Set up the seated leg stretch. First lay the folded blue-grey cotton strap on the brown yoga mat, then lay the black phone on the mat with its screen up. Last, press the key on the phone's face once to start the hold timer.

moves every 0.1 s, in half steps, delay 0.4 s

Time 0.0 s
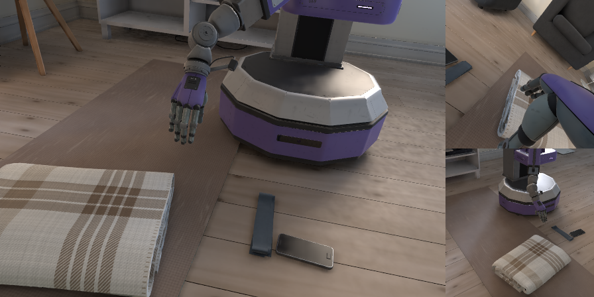C532 R489603441500600500481500402093t515490622i521603619m504605623r487605619l472601598e508540482

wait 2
Ri501500500r500493502l500498501
Ri502500500m501500500r500464501l501481507
Ri502500500m502500500r501442485l504457503
Rm502500500r503439464l509440482
Rr504461462l509452467
Rr503484472l507474470
Rl503492484
Rl502498495
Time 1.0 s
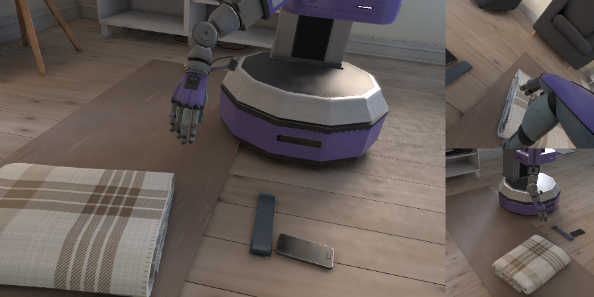C532 R489603441500600500481500402093t515490622i523603619m505605623r487558615l474571605e508540482

R496498485500506500500t500504500i500497501m500496500r500499497l501500498
R487496462500518500500t500507500i500494502m500493500
R498494455500528500500t500510500i500491503m500490500
R520492466500534500500t500505501i500499500m500498500l501500499
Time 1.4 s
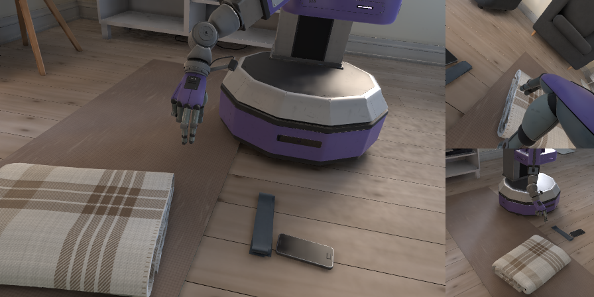C532 R489603441500600500481500402093t515490622i523603619m506605623r491532580l481532572e508540482

R544492488500536500500t501521501i500492502m500489501r500499496l501499497
R561492504500538500500t500501500i500499500m500498500r500500499l501500500
R563494510501538502500t500499499l500500501
R553494504499536502500t500512498i500491501m500492499r500500498l501500499
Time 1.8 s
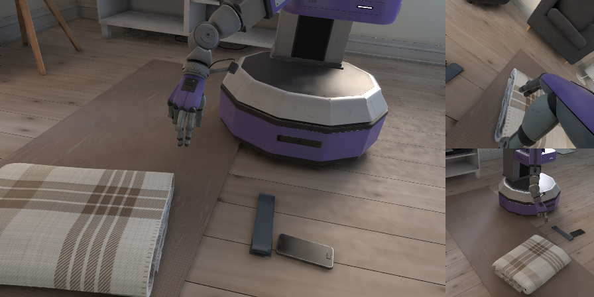C532 R489602434500600500468500405083t515498622i523596621m506597623r491531579l482533571e512539476

R542494493498536501500t500498499i500499500m500500499r500500501l500500501
R536494482499538498500m500501500
R535494476499540498500r500500501
R537494477500542500500
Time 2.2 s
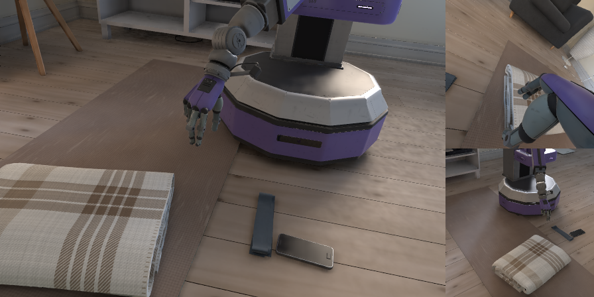C532 R500601435500600501445500417076t515503623i523594622m506594623r491531578l482532570e528538476

R539492483500542500500
R542492486500542500500
R545492492500542500500
R549494497500542500500
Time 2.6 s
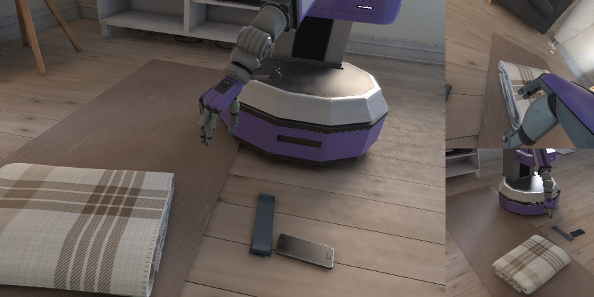C532 R507600431500600500425500434075t515503622i523593622m506593623r492531578l482532570e538537469

R551494503500542500500
R552494507500542500500
R553494510500540500500
R556494514501540498500
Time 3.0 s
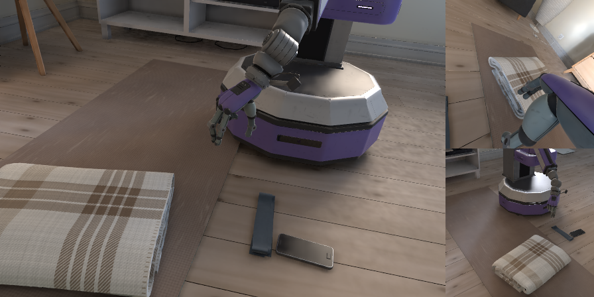C532 R516598429500600500409500458076t515503622i523593622m506593623r492531578l482532570e550536463

R559494519501540498500
R560492521501542498500
R560492521501538498500
R559494517501530498500
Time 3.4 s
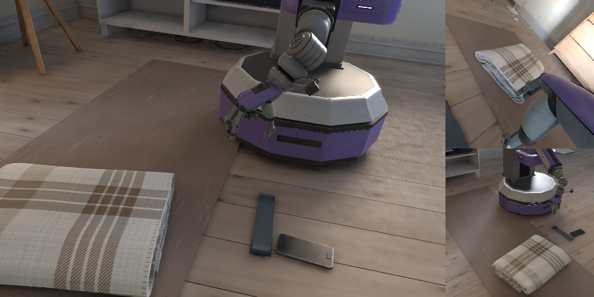C532 R526597430499600499401499485076t515503622i523593622m506593623r492531578l482532570e561535459

R542496511501518498500
R522498504
R504500501501502498500
hold
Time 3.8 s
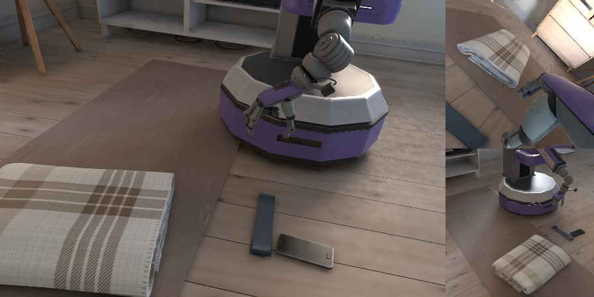C532 R538596434499600500401499511076t515503622i523593622m506593623r492531578l482532570e571534456

hold
hold
R500506500e502508501
R500518500e500520500
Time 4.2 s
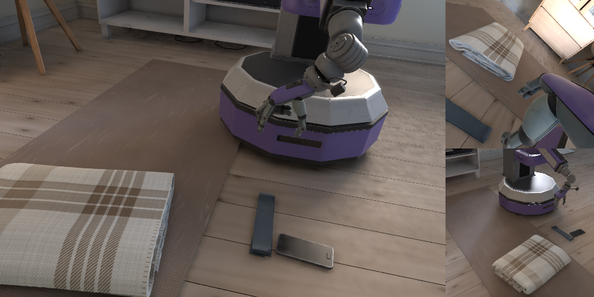C532 R542595435500600500401500517076t515503622i523593622m506593623r492531578l482532570e572533456

R500532500e502534501
R500544500e500544500
R500548500e500548500
R501550502e500550500
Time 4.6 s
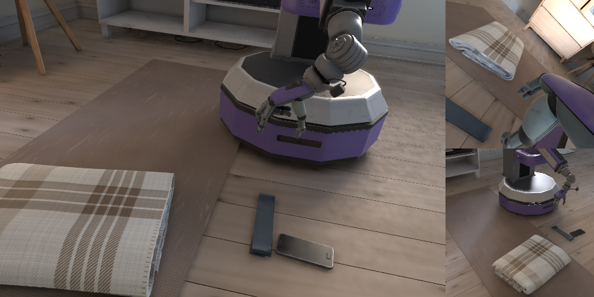C532 R542597435500600500401500517076t515503622i523593622m506593623r492531578l482532570e572535455

R501548502e501550502
R500550500e500550500
R500542500e500544500
R500540500e500542500
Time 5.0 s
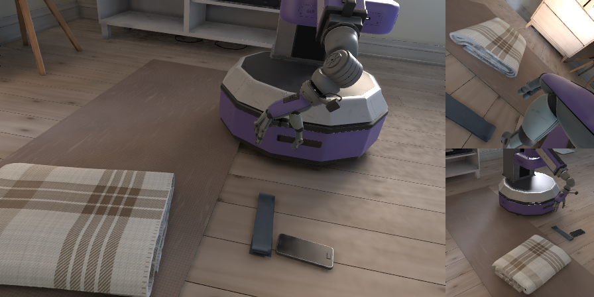C532 R542606435500600500401500517076t515503622i523593622m506593623r492531578l482532570e572544455

R500544500e500546500
R500550500e501550498
R498550501e500552500
R498548501e500550500
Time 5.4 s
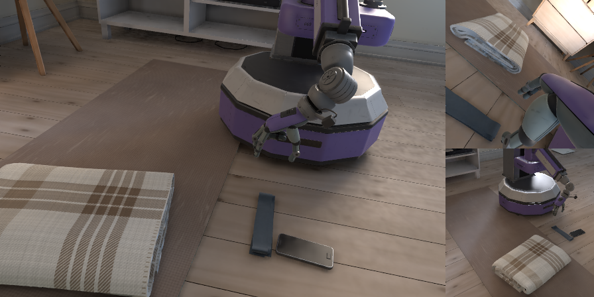C532 R542616435500600500401500517076t515503622i523593622m506593623r492531578l482532570e572553455

R500546500e500548500
R500550500e502550499
R500544500e502546499
R500536500e500538500
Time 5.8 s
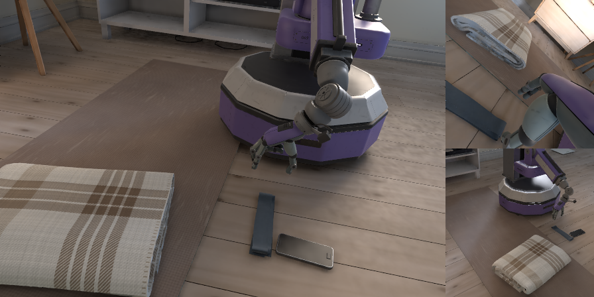C532 R542625435500600500401500517076t515503622i523593622m506593623r492531578l482532570e572563455

R500524500e501528502
hold
R500502500
hold
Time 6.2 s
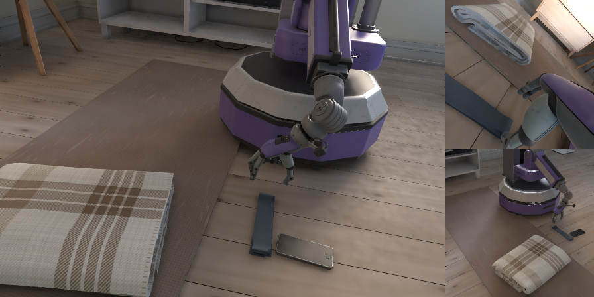C532 R542634435500600500401500517076t515503622i523593622m506593623r492531578l482532570e572572455

hold
hold
R505522509t500501500i500496501m500499500
R509544516t500503500m500496500
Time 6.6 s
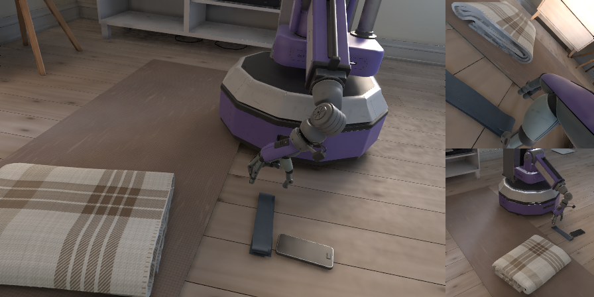C532 R542636435500600500401500517076t515503622i523593622m506593623r492531578l482532570e572574455

R509560518t500506500i500493501m500497500r500500499l501500500
R508562512t499500500i500499500m500499500
R504556507t500501500i500499500m500499500
R503548503t500509500i500496501m500494500r500500498l501500499
R502536501t500501500i500501500m500499500r499500500l500501501
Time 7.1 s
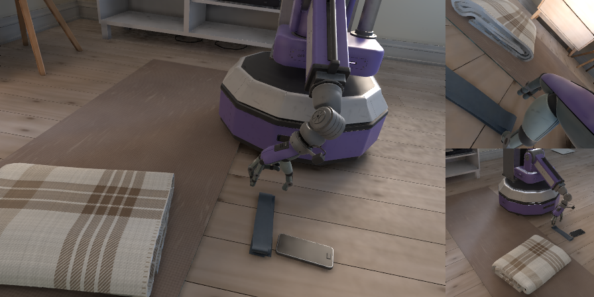C532 R543641437500600500401500517071t515504622i523590623m506591623r492531578l482532570e573580457

R501526502
R501514502r500500501
hold
Rt500496501m500501500
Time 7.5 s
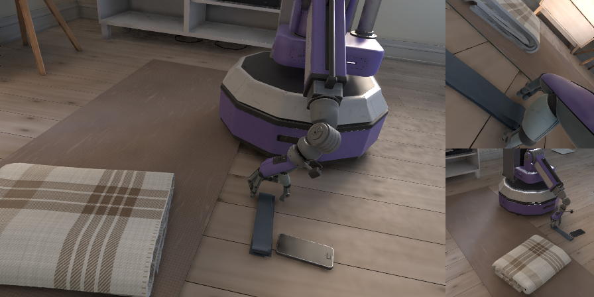C532 R544652438500600500401500517062t515510622i523586623m506587623r492531577l482532570e574588457

R500506500m500501500
Rt500495501r500500499
Rt499500500i500499500m500497500
R502502499t500503500i500497500m500495500
Ri500496500
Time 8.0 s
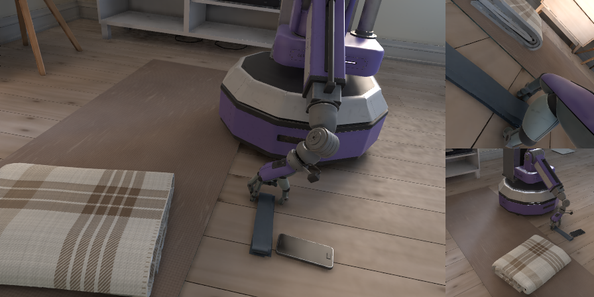C532 R544654438500600500401500517065t515509622i523589623m506588623r491531579l482532571e574589457

Rt500503500i500495500m500495500
Rt500503500i500495500m500495500
Ri500495500m500495500
Rt500503500i500495500m500495500
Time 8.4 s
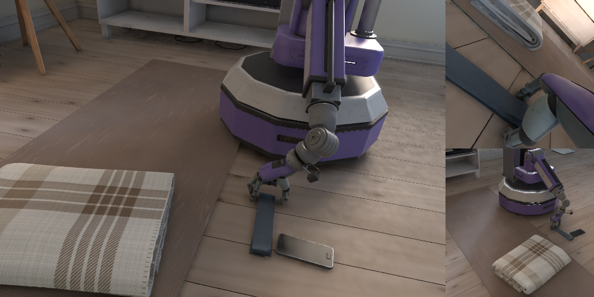C532 R544654438501600500401501517062t515509622i523587623m506586623r491531578l482532571e574589457

R499500502t500504500i500495500m500495500
Rt500505500i500495500m500495500
Rt500505500i500495500m500495500
R500500500t500505500i500495500m500495500
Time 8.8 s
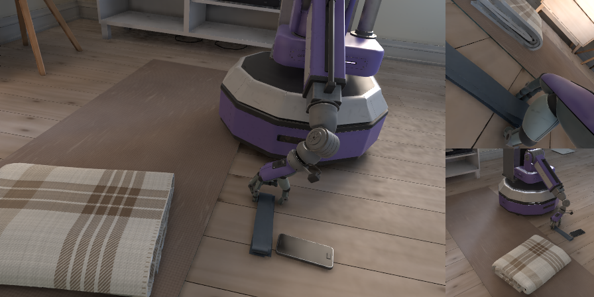C532 R544654438500600500401500517057t515510622i523581623m506583623r491531578l482532571e574589457

Rt500505500i500495500m500495500
Rt500505500i500495500m500495500
R500500500t500505500i500495500m500495500
Rt500506500i500494500m500495500
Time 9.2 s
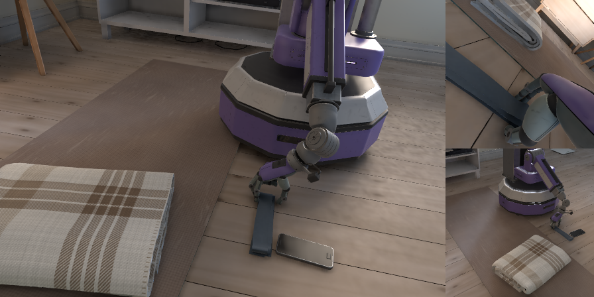C532 R544654438500600500401500517048t515513622i523575623m506577623r491531578l482532571e574589457

Rt500506500i500494500m500495500
Rt500506500i500494500m500495500
R500500500t500507499i500493499m500495500
Rt500507499i500493499m500495500
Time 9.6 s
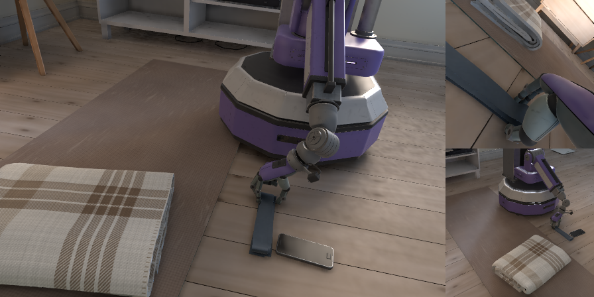C532 R544654438500600500401500517039t515516622i523569623m506571623r491531578l482532571e574589457

Rt500507500m500495500
Rt500506500m500494500
Rt500506500i500496499m500494500
R500500500t500507500i500495499m500494500
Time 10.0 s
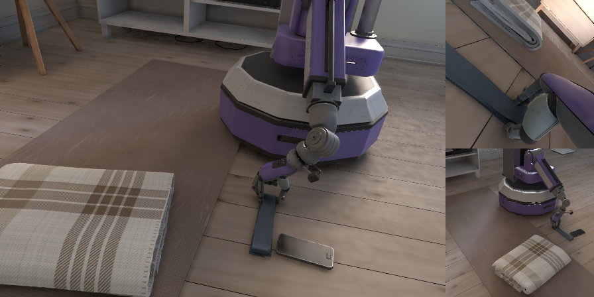C532 R544654438500600500401500517028t515520622i524562623m506565623r491531578l482532571e574589457

Rt500508499m500493499
Rt500508499i500497499m500492499
Rt500508499i500496499m500492499
Rt500503499i500496499m500497498
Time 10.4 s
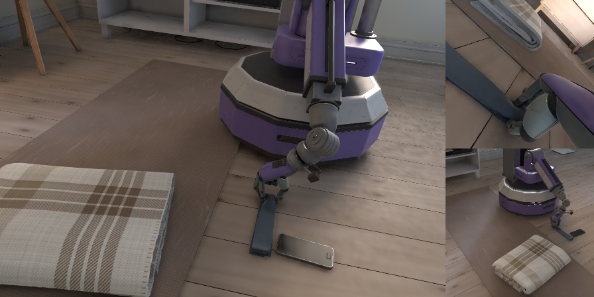C532 R544654438500600500401500517019t515524623i524558622m506560624r491531578l482532571e574589457

R500502500
Ri500495498
R500500500t501514496i498495498m499490496r500500499l501500499
Rt503530488i496488495m498483492r500499496l501499497
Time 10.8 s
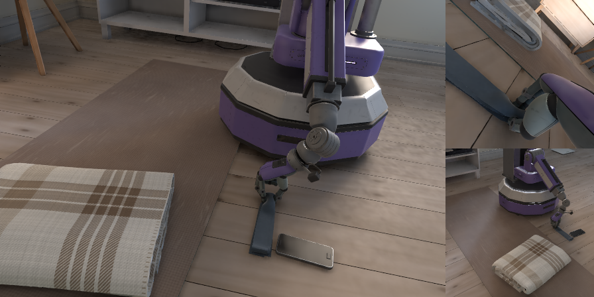C532 R544653438500600500401500517012t515529623i524554621m507557625r491531578l482532571e574588457

Rt506542477i494482492m497476487l502499496
Rt506539477i495481491r500499496l502499496
Rt506539477i494480490m497479488r500499496l502499496
Rt506540476m497479487r500499496l501499496
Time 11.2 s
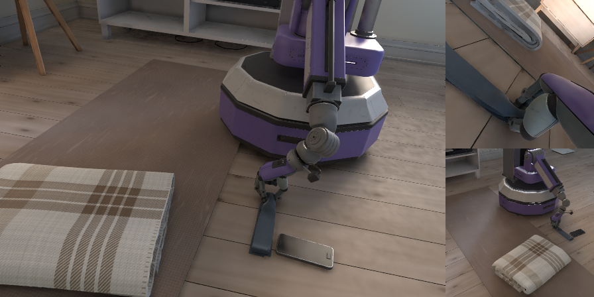C532 R544653438500600500401500517007t515531622i524551620m507554623r491531578l482532570e574589457

Rt506541475i494480489m497478486r500499496l501499496
Rt506542475m497477486r500499496l501499496
Rr500499496l501500497
R500484500i493479489r500499496
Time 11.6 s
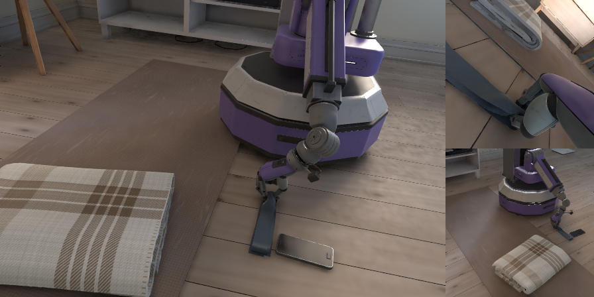C532 R544653438500600500401500517002t515534621i523550620m506551623r492530573l483531565e574588457

R499462498m497476485r500499496l500501498
R496432493t506542474r500500496
R489410482r500500496l500501498
R483396469t507543474i492479488
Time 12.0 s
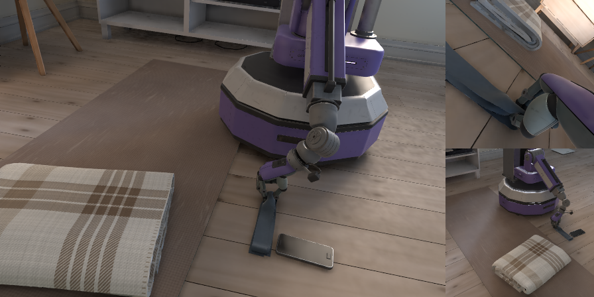C532 R544653438500600500401500517001t515534621i524551620m506551623r492529569l484530560e574588457

R482392457r500500497
R481392453m496476484
R478390452498496501500i492479489m496475484
R477392453498490501500t506544474
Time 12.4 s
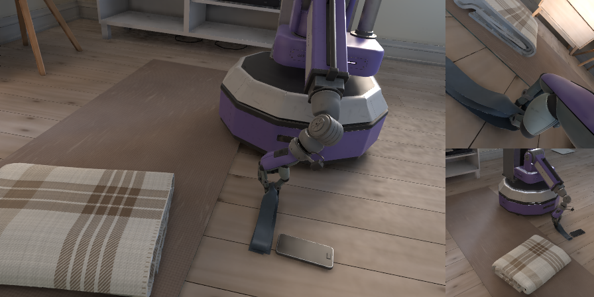C532 R543639436500600500401500517001t515534621i524550620m506550624r492528566l483531557e572574456

R477390453501484502500
R473390456501480502500t506544473
R470390460498478501500
R462392467498476501500
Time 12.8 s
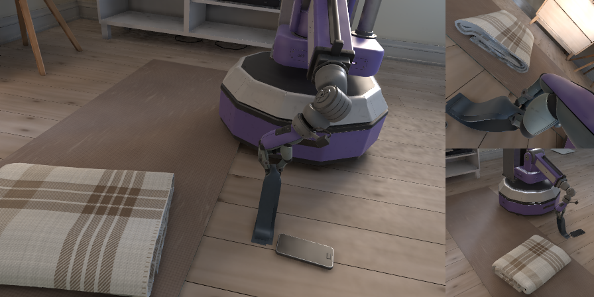C532 R539618427500600500401500515001t516534622i524550620m507550624r492528564l483531556e569557449

R449394473498474501500
R429406484498474501500
R414418495498474501500
R402436506501476502500
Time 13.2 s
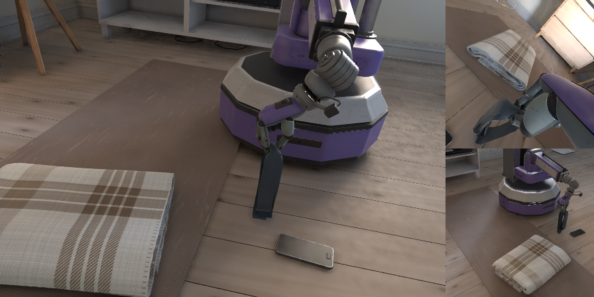C532 R533596419500600500400500502002t516534622i524550620m507550624r492528564l483531556e564540446

R394452515499476502500
R389470526499476502500
R386482538498476501500
R388492545498476501500
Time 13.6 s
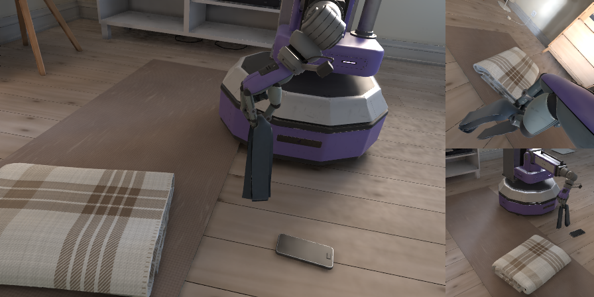C532 R519578416501600500401501484001t516534622i524550620m507550624r492528564l483531556e551527448

R392498553499476502500
R395500562499476502500
R401502569501476502500
R407502576501476502500
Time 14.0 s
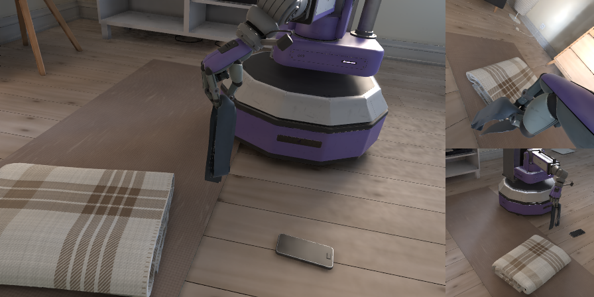C532 R497573422501600500405501468001t517534622i524550620m507550624r492528564l483531556e532524457

R413504582501476502500
R421508588498476501500
R427514595498474501500
R436522599501474502500
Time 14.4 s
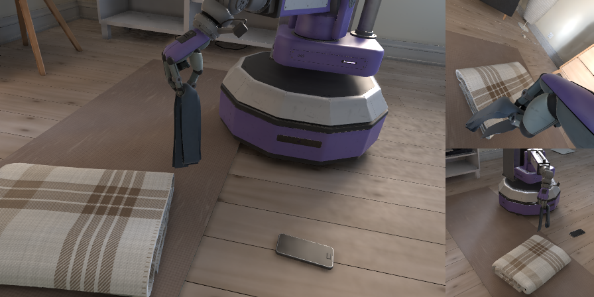C532 R477573434501600500412501453001t517534622i524550620m507550624r492528564l483531556e514524471

R445530600501474502500
R456542589501476502500
R465550576500478500500
R467550553502482499500
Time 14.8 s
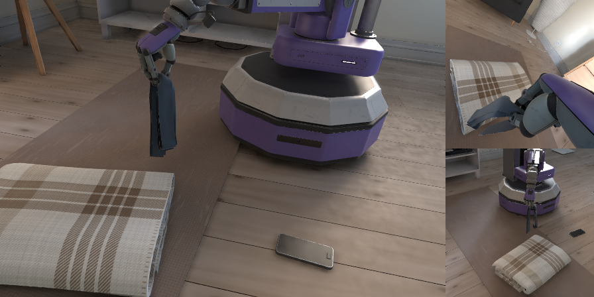C532 R462575452500600499421500438001t517534622i524550620m507550624r492528564l483531556e500527489

R465542532502488499500
R473528514502492501500
hold
hold
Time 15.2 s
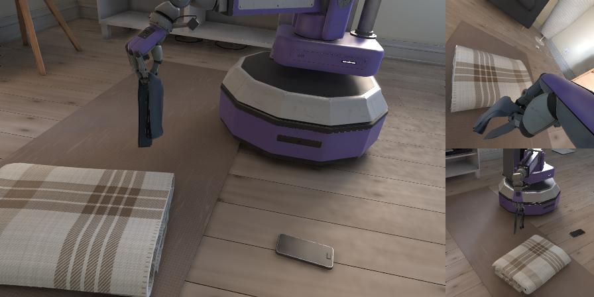C532 R453584469500600499432499426001t517534622i524550620m507549624r492528564l483531556e491534503

R500498500
hold
hold
hold
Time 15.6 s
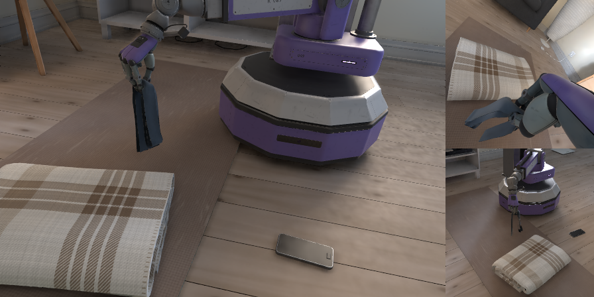C532 R449589472500600500436500423001t518534622i524550620m507549624r492528564l483531556e487537504

hold
hold
hold
hold
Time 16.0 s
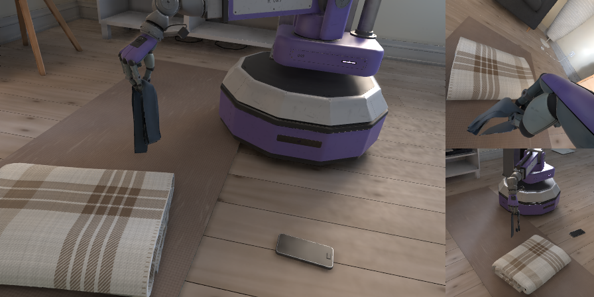C532 R449589472500600500436500423001t518534622i524550620m507549624r492528564l483531556e487537504

hold
R499502502
R485520513
R468540526
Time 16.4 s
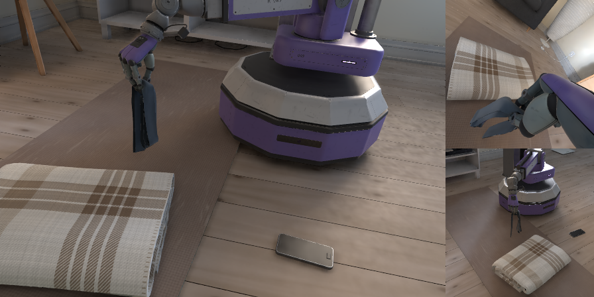C532 R449589472500600500436500423001t518534622i524550620m507549624r492528564l483531556e487537504

R454556538
R450562543
R448566543
R448568543500500500500
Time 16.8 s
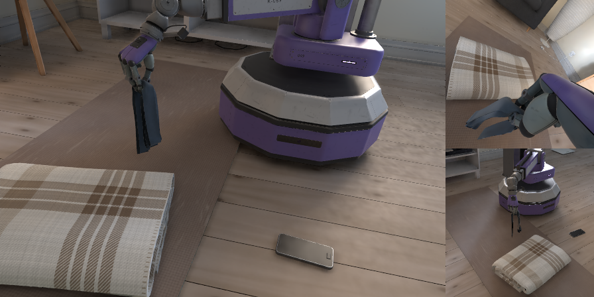C532 R447592473500600501436500423001t517533622i524550620m507549624r492528564l483531556e484540506

R446568544
R446568546
R448568545
R448568543
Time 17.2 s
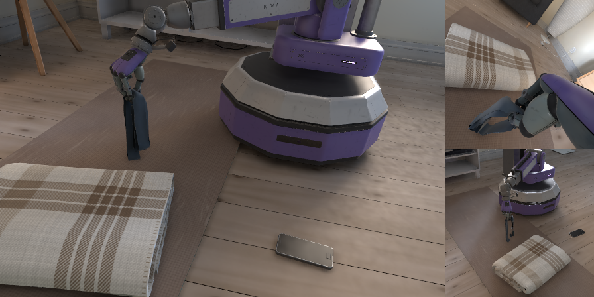C532 R437605481500600500436500423001t517534622i524550620m507549624r492528564l483531556e474551512

R446568544
R448566543
R448566543
R448566543
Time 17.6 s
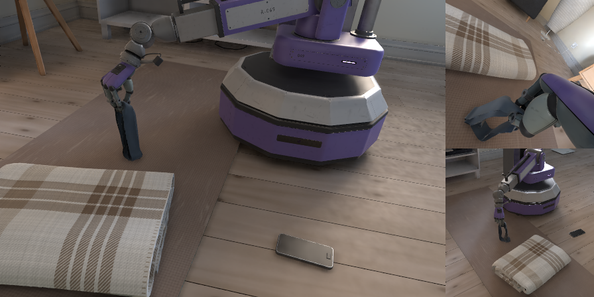C532 R427619490500600500436500423001t517534622i524550620m507549624r492528564l483531556e464563519

R448566543
R450566543
R454562538
R461554532
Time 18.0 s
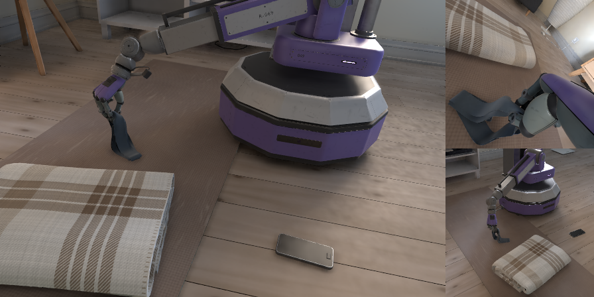C532 R416633499500600500436500423001t517534622i524550620m507549624r492528564l483531556e453575526

R471542524
R480530516
R490516509
hold
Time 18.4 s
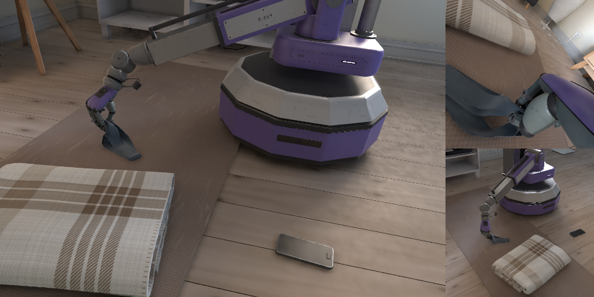C532 R406646507500600500436500423001t517534622i524550620m507549624r492528564l483531556e443587533

hold
hold
hold
R500500500t504544475m496477485
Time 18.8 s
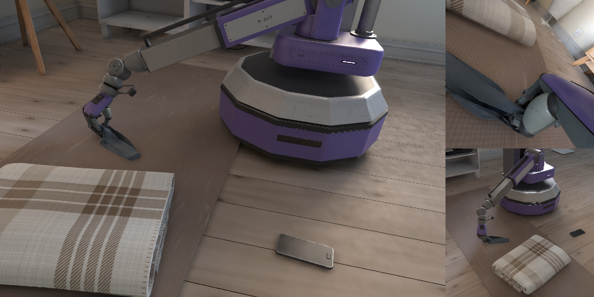C532 R403651510500600500436500423001t518534622i524550620m507549624r492528564l483531556e441591535

Rt502531484i497491496m498490492r500501502l501500503
Rt499504498i501514503m500518501r499502509l500500505
Rt497480500i501525503m500534500r499501507l499501512
Rt497472501i499531502m499527499l499500508
Rt498473501i499524500m498520498r500501503
Rt499489500i498511500m499507499r500501503l500501502
Rt500499500r500501503l500501502
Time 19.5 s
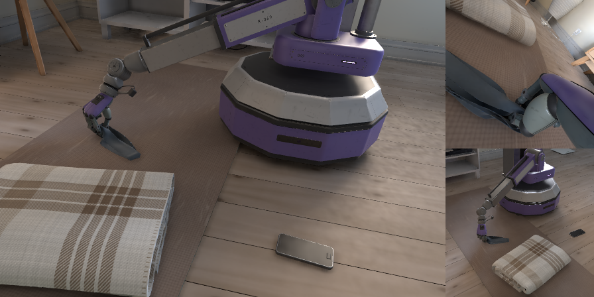C532 R403651510500600500436500423006t517537621i525557622m508558624r492529570l483531560e441591535

Rt500501500i500499500r500501503l500501502
Rl500501502
Rl500500503
Rr500500501l500500503
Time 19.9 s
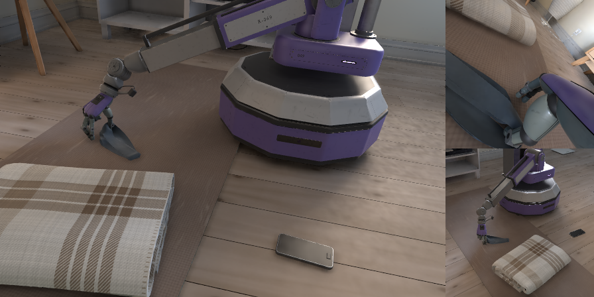C532 R403651510500600500436500423060t515510622i524585623m506584623r492531575l482532567e441591535

Rl500500501
R502496499l500500501
R502494499
R501492498
R501490498
R501488498
